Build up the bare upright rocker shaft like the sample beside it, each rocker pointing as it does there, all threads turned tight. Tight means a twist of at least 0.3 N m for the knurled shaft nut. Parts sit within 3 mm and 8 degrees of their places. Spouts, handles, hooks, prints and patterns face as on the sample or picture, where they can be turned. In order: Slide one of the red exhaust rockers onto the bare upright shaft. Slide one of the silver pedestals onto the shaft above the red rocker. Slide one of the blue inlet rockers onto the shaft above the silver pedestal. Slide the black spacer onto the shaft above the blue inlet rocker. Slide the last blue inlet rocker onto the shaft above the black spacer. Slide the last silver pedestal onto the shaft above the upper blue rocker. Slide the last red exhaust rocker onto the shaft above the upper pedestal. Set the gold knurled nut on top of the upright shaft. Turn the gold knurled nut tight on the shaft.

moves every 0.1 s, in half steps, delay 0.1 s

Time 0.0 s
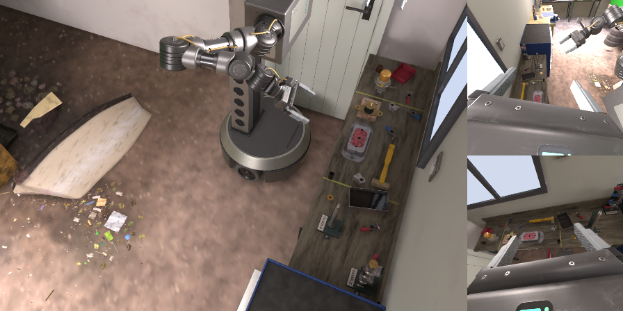C557 R560787481583553480473505404110e441747512 L625740555463544418416522550110e665750655

hold
B500500498
B500500494
B500500487
B500500480
R497500499 B500500473
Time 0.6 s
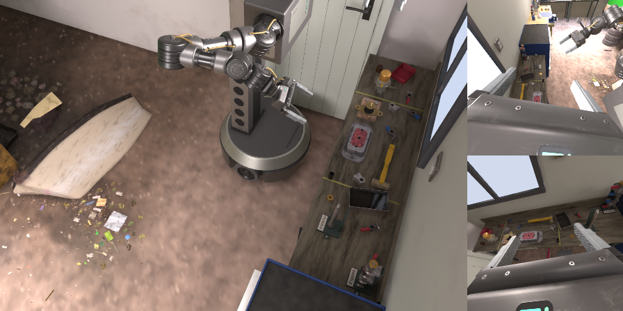C557 R556787480582553478471505405110e440747513 L623740553461544419418522552110e666750653

B500500467
B500500461
L497500499 B500500456
R498500501 B500500450
B500500444
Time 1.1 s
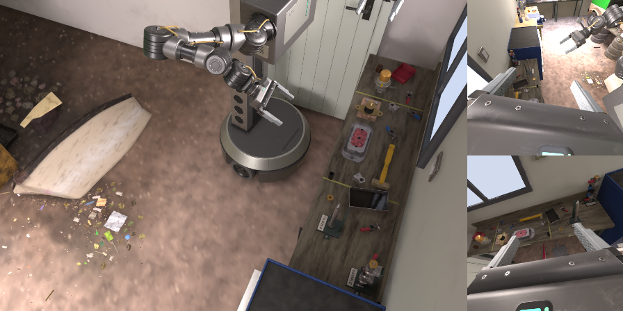C557 R535787478578553467458506409110e426747526 L612740541450544426426522563110e668750635

B500500440
Re502492504 B500500435
B500500430
B500500426
B500500424
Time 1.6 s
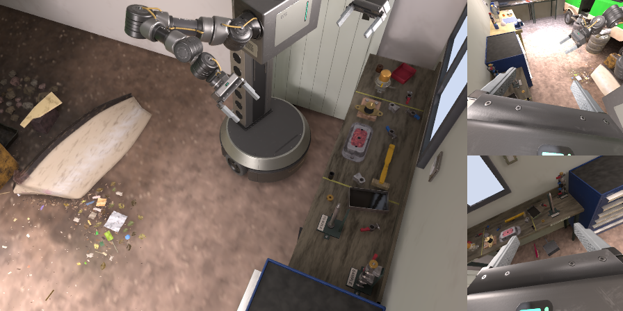C557 R504787481570553451440506420110e406747554 L593740526435544438441522577110e667750604

R498500501 B500500421
B500500419
B500500416
R498498501 L498498501 B500500415
B500500414
